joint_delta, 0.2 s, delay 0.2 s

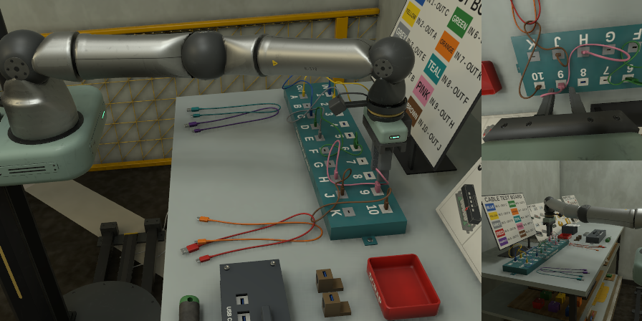R joints 4 91 -106 34 105 97 143, 727 -252 84, 2 0 -100, 0 100 0, 28. Torso joints 564. Camera 432 -1041 656, 3 83 -55, 100 -7 -5

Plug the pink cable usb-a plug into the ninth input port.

R418448516692429549384501 T498
